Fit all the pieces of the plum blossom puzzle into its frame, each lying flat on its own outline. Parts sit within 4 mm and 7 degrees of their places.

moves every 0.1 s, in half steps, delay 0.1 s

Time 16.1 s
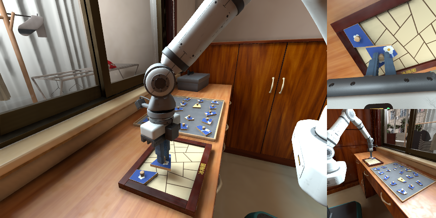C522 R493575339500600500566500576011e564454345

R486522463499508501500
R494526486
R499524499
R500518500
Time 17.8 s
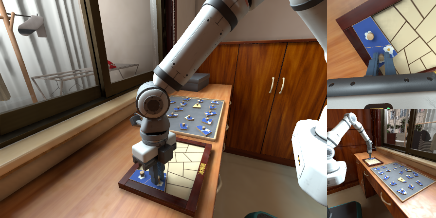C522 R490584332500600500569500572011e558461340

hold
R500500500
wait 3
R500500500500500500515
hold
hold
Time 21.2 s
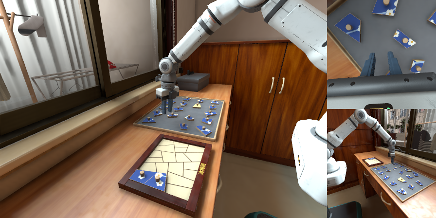C522 R500576436494599508577500564026e568463391

R511500636506504503500
R513500634504504504500
R513500634504504504500
R513500634504504504500
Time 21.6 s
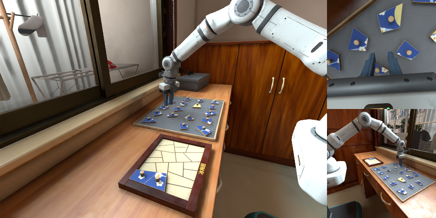C522 R503576463492599511578500562026e569472404

R511502633503504503500
R511506627503504503500
R510514606504504501500
R507518581
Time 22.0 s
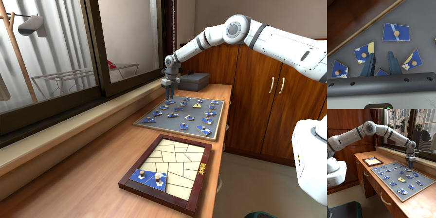C522 R505576487491599512580500560026e571488418

R503518548503502503500
R501516524
R500508506
hold
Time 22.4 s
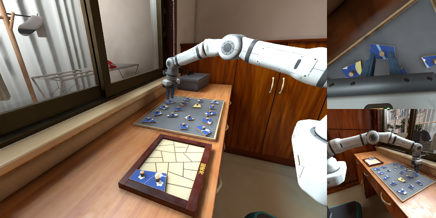C522 R506580501490598514581500558026e571501424

hold
hold
hold
R500504500
R501510499
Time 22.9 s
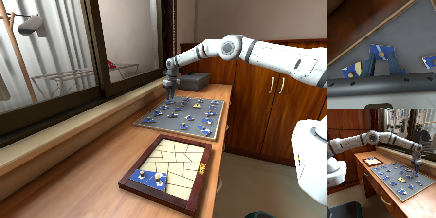C522 R506580501489598514581500558026e571501424

R501518499
R501520499
R500520500
R500516500
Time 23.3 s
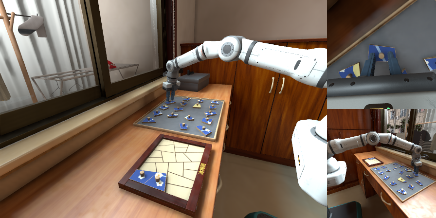C522 R506584501489598514581500559026e571502424

hold
hold
hold
R500500500500500500474
hold
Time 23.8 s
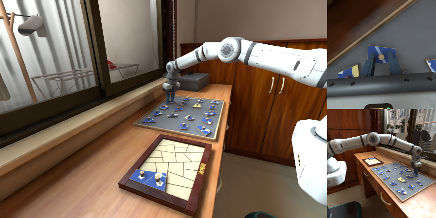C522 R506585501489598514581500559026e571503424

hold
hold
hold
hold
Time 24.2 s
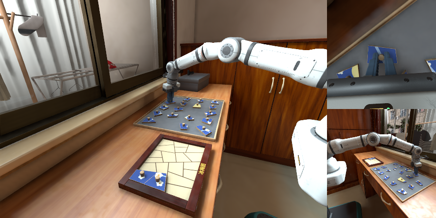C522 R506585501489598514581500559012e571504424

R500496500
R501490499
R501480499499498499500
R500468489499496499500
R500460475499490499500
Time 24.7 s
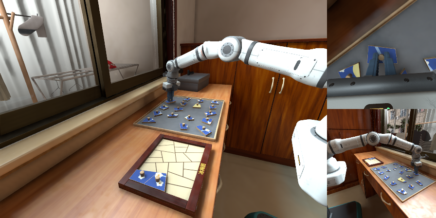C522 R506583501490599514581500559012e571503424

R499456442500480500500
R498460411500468500500
R497472381500456500500
R496484366500450500500
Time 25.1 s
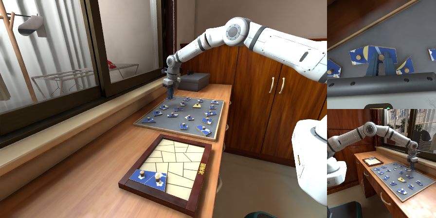C522 R506575488488598512570500572012e572487418

R497494359497448500500
R497498356497448500500
R497500356499446499500
R497500356499446499500
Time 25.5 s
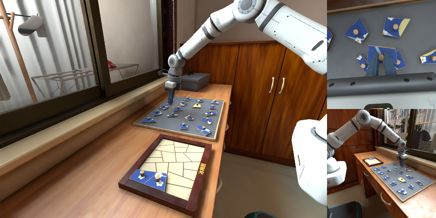C522 R505574460484598507540500592012e573468405

R498498357497446500500
R498500357497446500500
R498500357500446500500
R497500356500446500500
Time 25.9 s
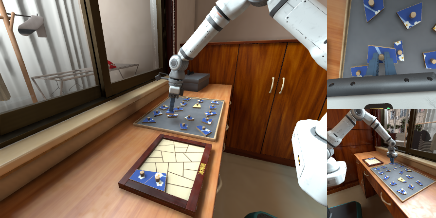C522 R505574431483599500503500600012e574458392

R497498356497448500500
R497498359497448500500
R497500359499446499500
R498500357499446499500
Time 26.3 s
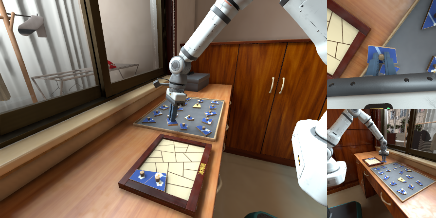C522 R504574402484599494466500594012e574451379

R498500357497446500500
R500500359499446501500
R498498360499446501500
R497498359500448500500
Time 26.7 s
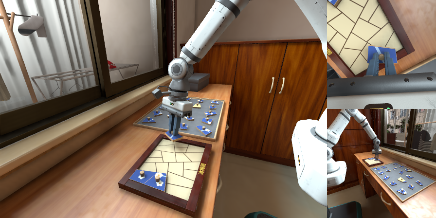C522 R504574373487599489434500575012e573448366

R498500357499448499500
R498500360497448500500
R500500364497448500500
R498500374497452500500
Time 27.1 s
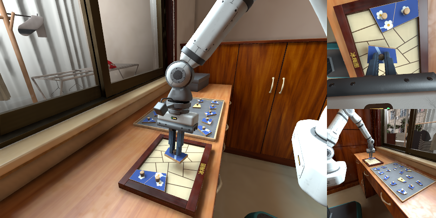C522 R504574348492599486414500550012e571447353

R498506397500460500500
R499514425500472500500
R499522459499484501500
R500526483497494500500
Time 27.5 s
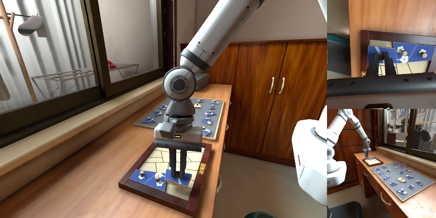C522 R504576326497599484403500522012e569449343

R500524497
R499518501
R500510500
hold
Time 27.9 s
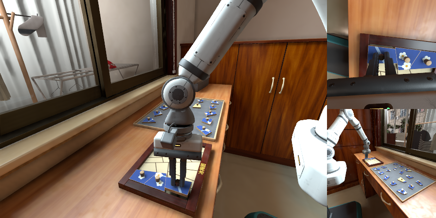C522 R504580325497598483402501521012e566452342

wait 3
R500500500
R501504501
R501508501
R500510500
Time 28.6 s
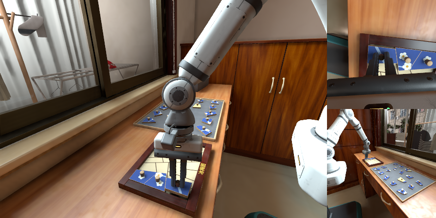C522 R504581325497598483402501521012e566452342

R499510499
R499508499
R501506499
R501504499
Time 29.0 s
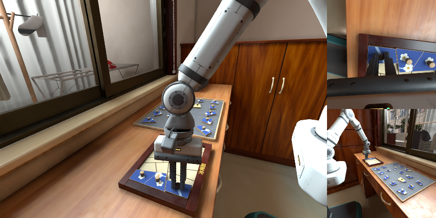C522 R504583325497599483402501521012e565453342

hold
hold
R500500500500498500514
hold
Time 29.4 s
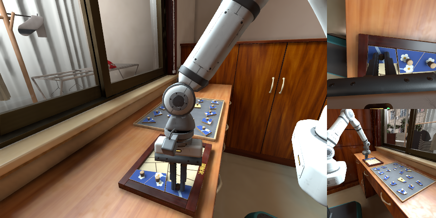C522 R504583324497599483402501521012e564454341

hold
R500500500
hold
R500492500
R499482501500502500500
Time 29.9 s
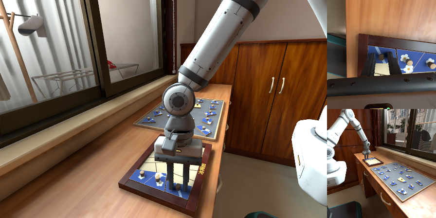C522 R504584324497599483402501521026e564454341

R499470510501504499500
R497464525501508499500
R493468555503516497500
R489476585501526496500
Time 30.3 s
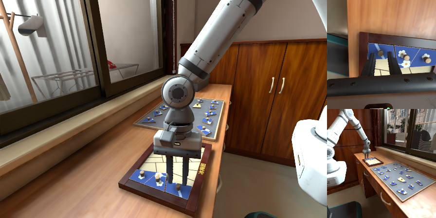C522 R504579326497599484403501522026e567451343

R483488613503534494500
R480496630504540493500
R482500637504542493500
R482500637504544493500
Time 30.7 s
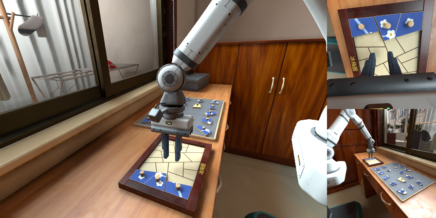C522 R501575347497599486410504544026e567451353

R483500639506544494500
R482500640506544494500
R480500639506542494500
R480500639506542494500
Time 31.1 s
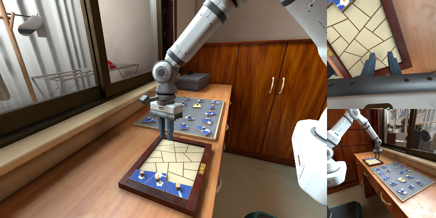C522 R497575375498599489428506569026e565454366

R480500639506544494500
R480500639507544496500
R480500639506544497500
R480500639506542497500
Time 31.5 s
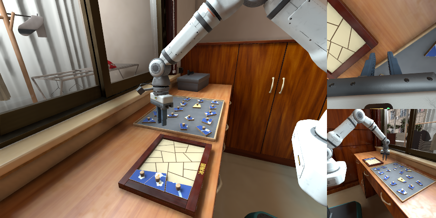C522 R493575404499600493452506588026e563461379

R480500639506542497500
R482502637506542497500
R482504634507542499500
R483508630507540499500
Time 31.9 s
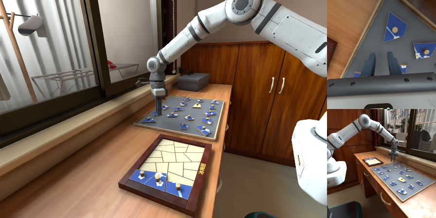C522 R489575431500600496480504598026e560473392

R485514606506534500500
R489520579504526499500
R493520544503514500500
R497516520
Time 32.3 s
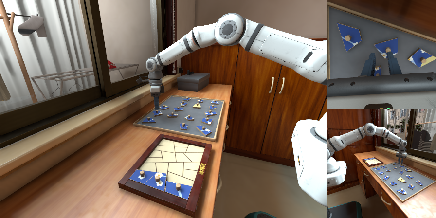C522 R486578453500600499504501600026e558488403

R499508504501502501500
hold
hold
hold
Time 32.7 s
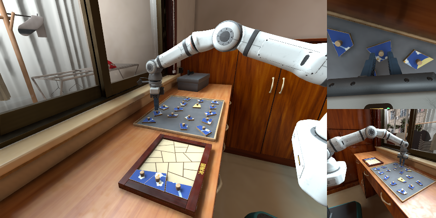C522 R486580456500600500508500600026e557491405

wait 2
R501504499
R501510499
R501518499
R501522499
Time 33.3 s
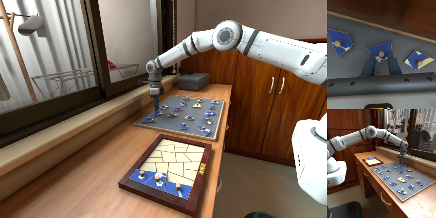C522 R486581456500600500508500600026e557491405

R501520499
R500514500
hold
hold
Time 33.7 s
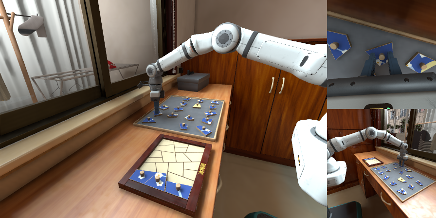C522 R486585456500600500508500600026e557493405

hold
R503500500500500500474
hold
R500500500
hold
